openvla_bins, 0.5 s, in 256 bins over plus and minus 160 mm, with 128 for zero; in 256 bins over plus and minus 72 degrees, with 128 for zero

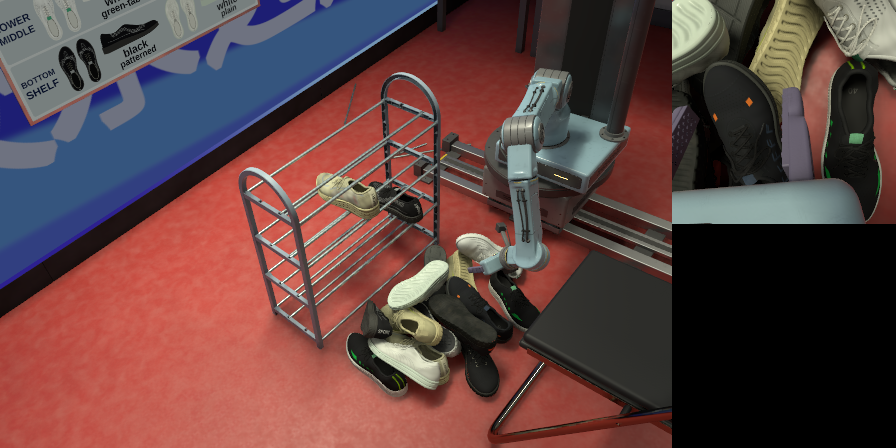R 469 110 1876, -34 13 93, 86 -37 36, 70. Base. Camera 1593, -10 -73 -67

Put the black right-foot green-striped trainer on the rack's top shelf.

214 178 148 111 147 125 246 128 128 128
